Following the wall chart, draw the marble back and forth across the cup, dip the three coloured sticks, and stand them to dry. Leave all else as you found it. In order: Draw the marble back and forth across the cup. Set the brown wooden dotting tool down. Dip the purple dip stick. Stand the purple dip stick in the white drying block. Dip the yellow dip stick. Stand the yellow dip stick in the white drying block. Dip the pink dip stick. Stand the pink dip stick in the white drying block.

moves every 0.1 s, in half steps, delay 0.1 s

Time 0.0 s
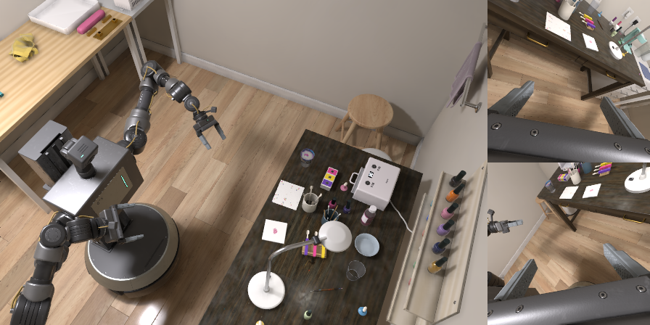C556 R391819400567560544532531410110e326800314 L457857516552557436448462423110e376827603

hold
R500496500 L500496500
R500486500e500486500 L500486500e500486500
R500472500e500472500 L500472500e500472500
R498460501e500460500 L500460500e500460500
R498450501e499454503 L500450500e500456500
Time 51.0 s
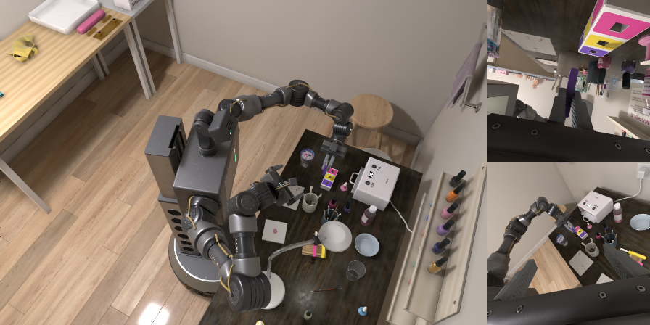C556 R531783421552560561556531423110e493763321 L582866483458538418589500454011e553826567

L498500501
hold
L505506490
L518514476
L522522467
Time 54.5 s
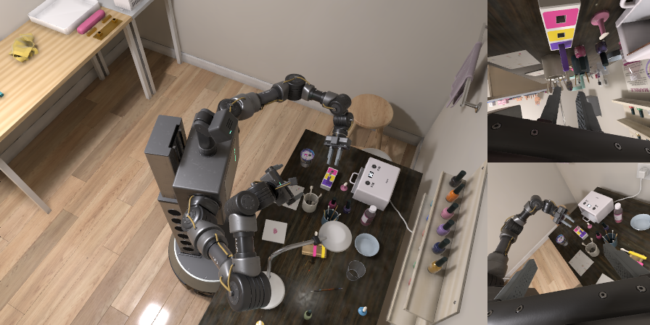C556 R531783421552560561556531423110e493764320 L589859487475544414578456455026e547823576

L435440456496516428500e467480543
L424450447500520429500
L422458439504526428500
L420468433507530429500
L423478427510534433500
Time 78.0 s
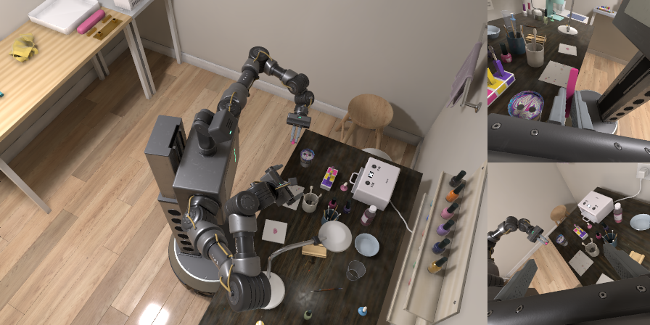C556 R531783421552560561556531423110e494764321 L548857516474543413404500528011e507812608

L538490429479500508500e556516471
L540488422477500507500
L537492427477498507500
L533504449483498505500
L525518478488498503500
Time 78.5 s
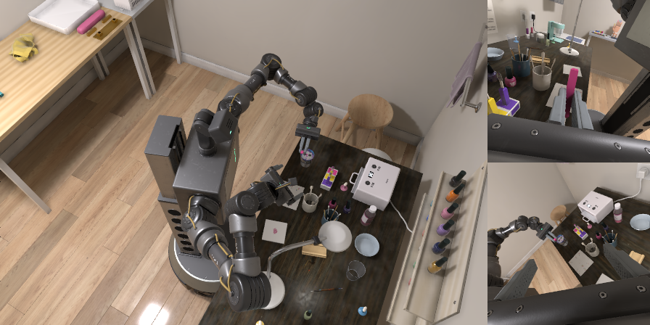C556 R531783421552560561556531423110e494763320 L557855498472525407404499529011e521817601

L517526501
L508528512
L504524515
L504522513500500500500
L503518512
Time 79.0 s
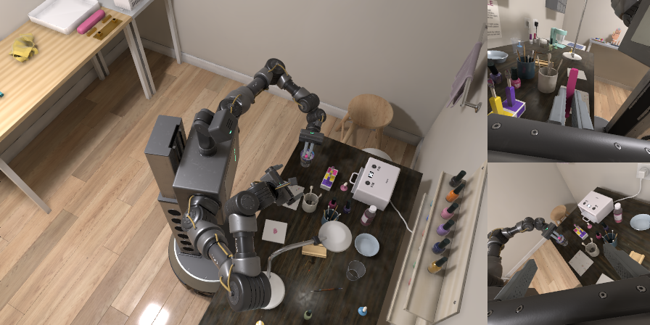C556 R531783421552560561556531423110e494763320 L561860498472519406404499528011e524821598

L503518512
L503518512
L503516512
L503516510
L503514510
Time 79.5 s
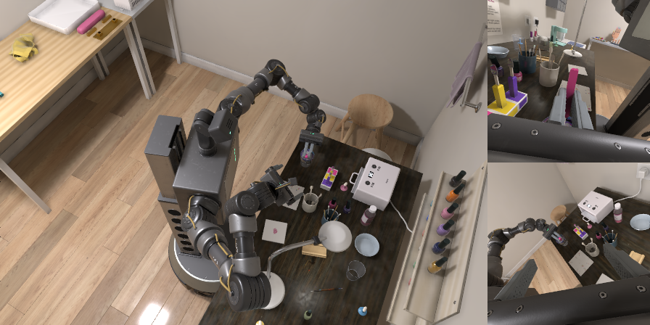C556 R531783421552560561556531423110e494763320 L562865500472519406404499528011e524822598

L502510506
hold
hold
hold
hold
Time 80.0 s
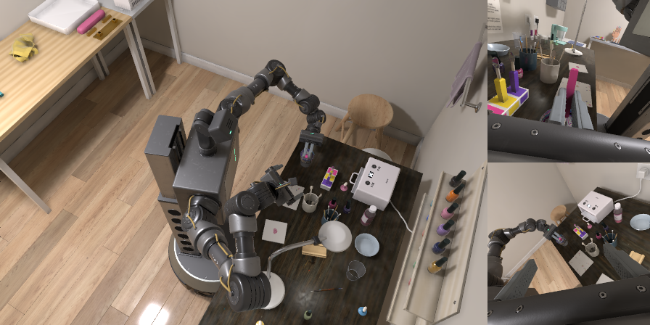C556 R531783421552560561556531423110e494763320 L562867502472519406404499528011e525823597

hold
hold
L497492497
L495484491
L496476487499500498500
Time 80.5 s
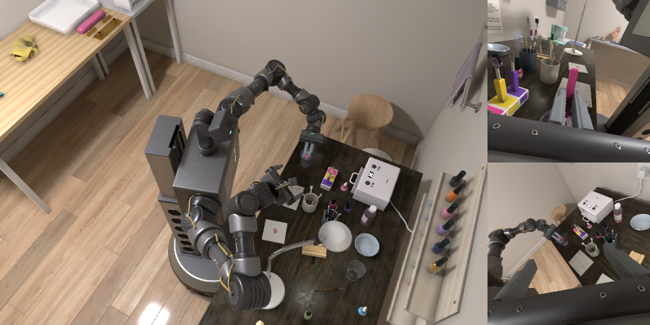C556 R531783421552560561556531423110e494763320 L562867502472519406404499529011e525823598

L495472483
L494466479
L493464477499500502500
L491464477503498512500
L491464477509496523500
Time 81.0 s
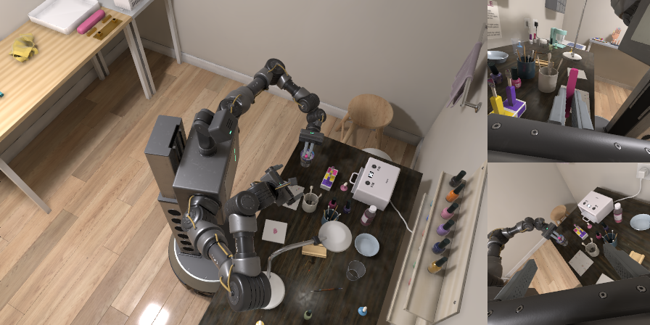C556 R531783421552560561556531423110e494763320 L561859497472519406404500529011e524821598

L496472485517492543500
L500484494524490562500
L504492501529488571500
L505494503529486571500
L506496505531484570500e510488497
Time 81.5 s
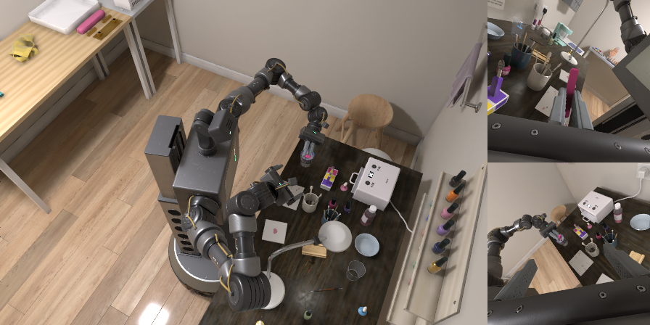C556 R531783421552560561556531423110e494763320 L560853494470522407411458519011e525820597

L507498504531484570500
L510498505533484570500
L512500505533484570500
L514502506533482570500
L516504506533480570500
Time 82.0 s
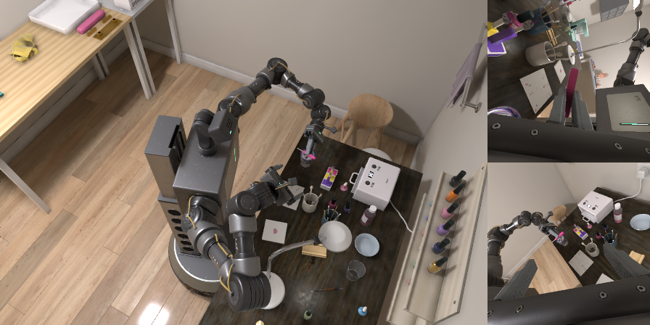C556 R531783421552560561556531423110e493764321 L562853495468528410452413490011e528818596

L519506507534480569500
L521508507534480569500
L525510507534478567500
L527512507536476567500
L531514506536476567500
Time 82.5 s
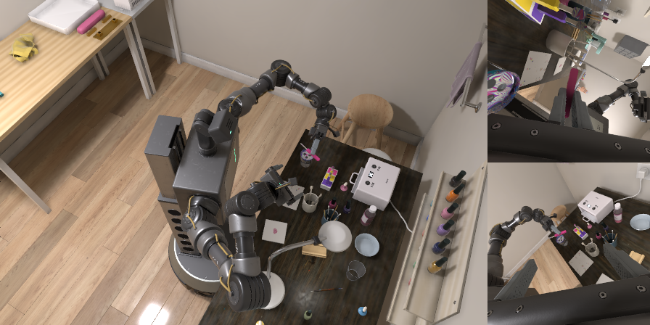C556 R531783421552560561556531423110e493764321 L567855497465533412514409460011e533819592

L535516507536476567500
L540518507535476565500
L542520509535476565500
L546520510536476567500
L549518511533476565500
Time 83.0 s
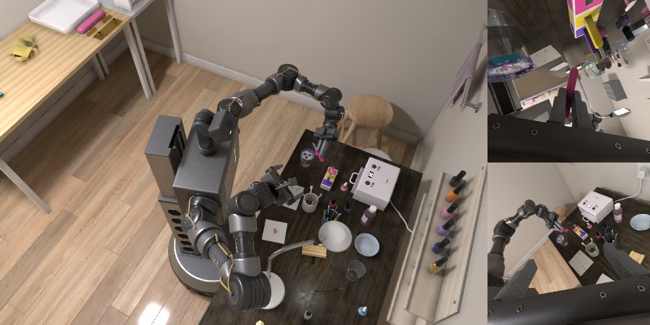C556 R531783421552560561556531423110e493764321 L576859499462538416568449447011e542818584

L542516509529478558500e547474445
L533516507525482551500e536470450
L519510507517488530500e521480471
hold
hold
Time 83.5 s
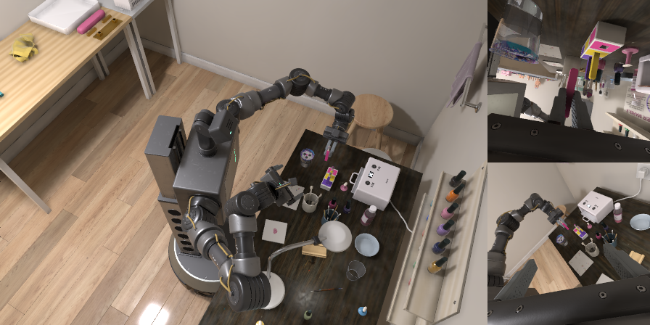C556 R531783421552560561556531423110e493764321 L586863501458539418589499455011e552813571

hold
hold
L516514483
L530528468
L538538458
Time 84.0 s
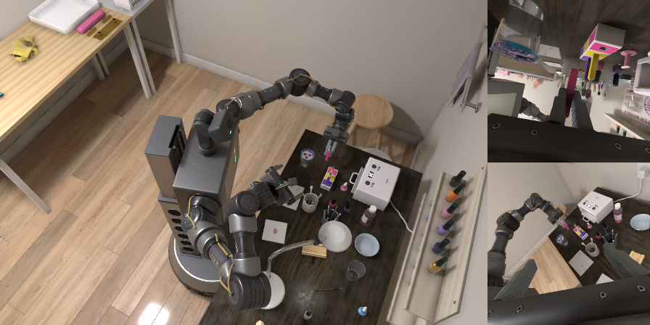C556 R531783421552560561556531423110e494764321 L587864501459539418589500455011e553813570

L536540460500500500500
L526538474
L513534488
L503528497
L500520500
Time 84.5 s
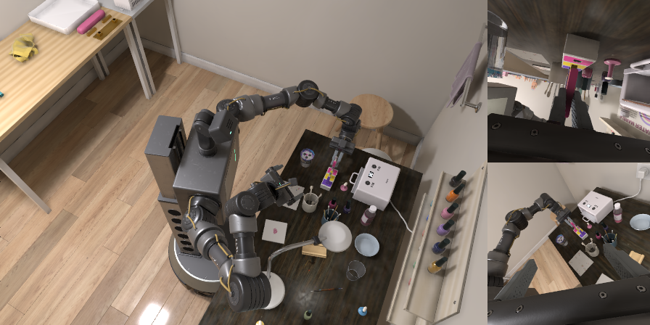C556 R531783421552560561556531423110e493764321 L594873493458539418589500455011e560816555

L500518500
L500520500
L500522500
L500522500
hold
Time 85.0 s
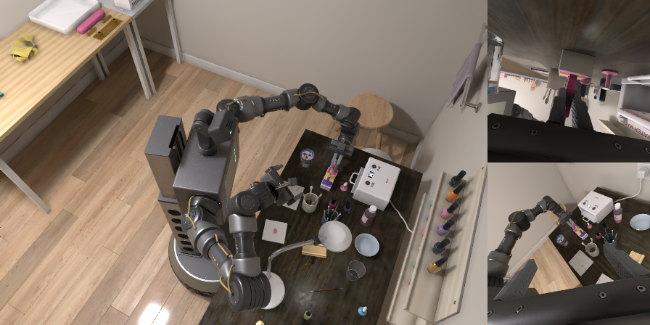C556 R531783421552560561556531423110e493764321 L594879493459539418589500455011e560819553

hold
L500500500
hold
hold
hold
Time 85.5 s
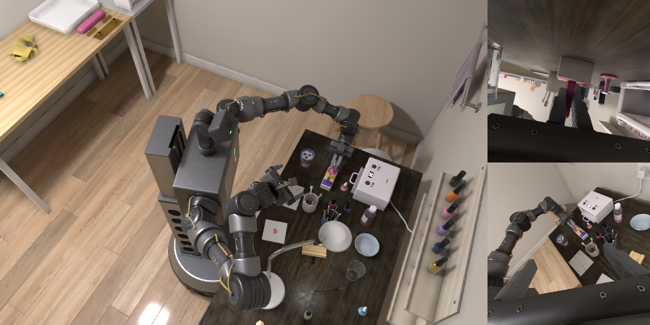C556 R531783421552560561556531423110e493764321 L594880493459539418589500455011e560820553

hold
hold
L498500501500500500515
hold
hold
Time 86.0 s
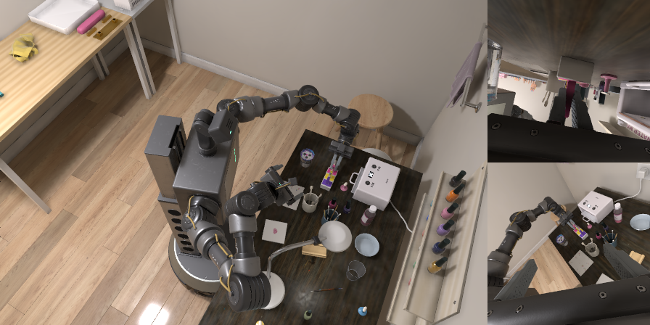C556 R531783421552560561556531423110e493764321 L594880493459539418589500455011e560820553

hold
hold
hold
L505494509
L514486527
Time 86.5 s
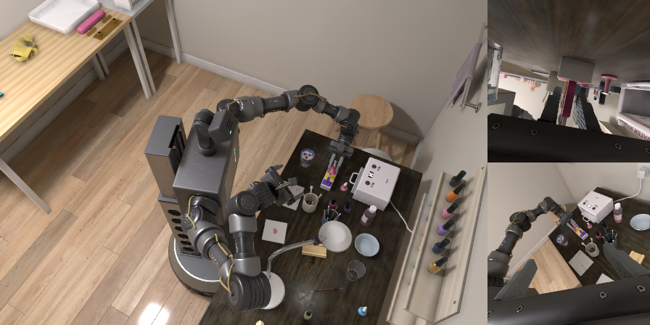C556 R531783421552560561556531423110e493764321 L594881493459539418589500455026e560820553

L521480538505500496500
L521478536516502489500
L518472528525502478511
L518456520529502469500
L519446524528502473532
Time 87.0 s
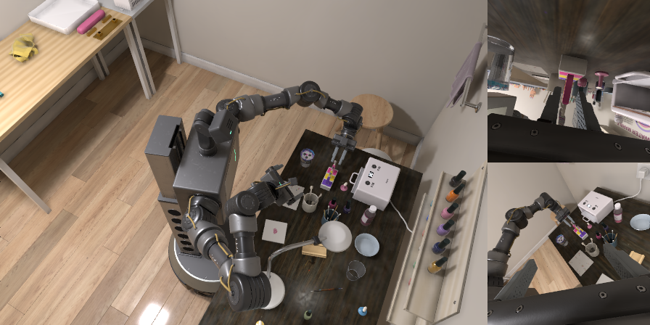C556 R531783421552560561556531423110e493764321 L598876500461549422589498454028e561812554

L518450541523500491500
L516462549516496506500
L517466543509496510500
L512474528
L506484513
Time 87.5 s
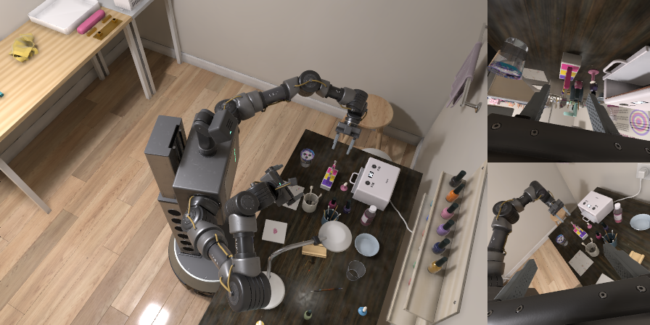C556 R531783421552560561556531423110e493764321 L603864511466565432589500455060e561796552

hold
L500500500
hold
hold
hold
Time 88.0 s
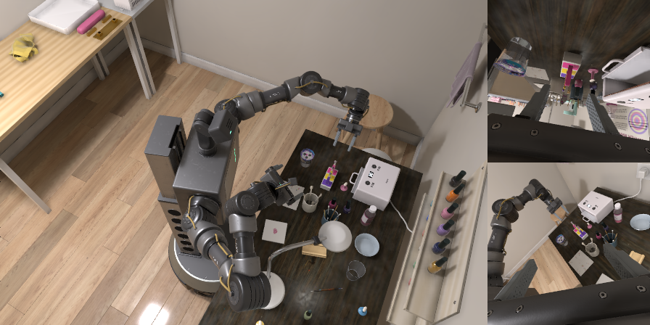C556 R531783421552560561556531423110e493764321 L604863512465565432589500455060e561796552

hold
hold
hold
hold
hold
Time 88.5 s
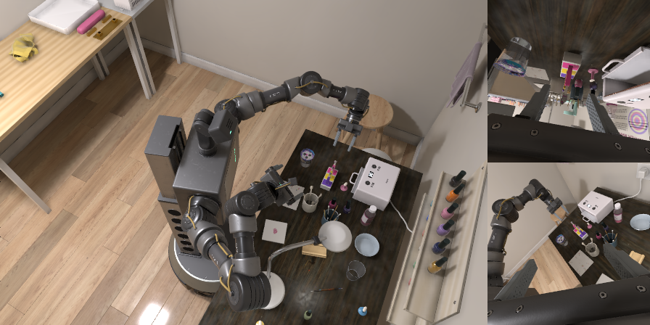C556 R531783421552560561556531423110e493764321 L604863512465565432589500455060e561796552

hold
hold
hold
hold
hold
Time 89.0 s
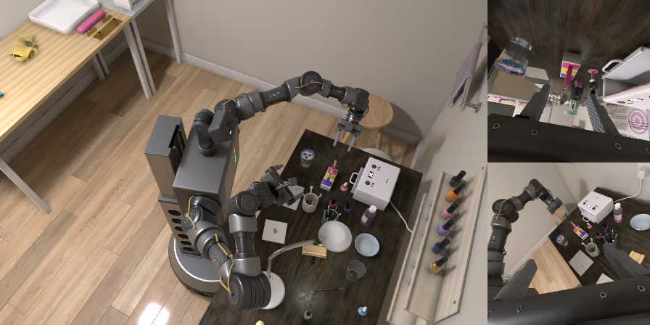C556 R531783421552560561556531423110e493764321 L604863511465565432589500454060e561796552

hold
hold
hold
hold
hold
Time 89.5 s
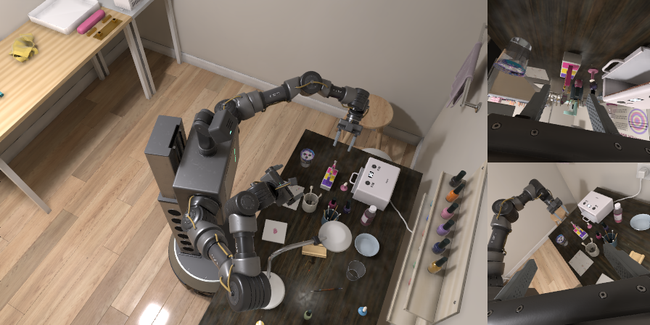C556 R531783421552560561556531423110e493764321 L604863511465565432589500454060e561796552

done
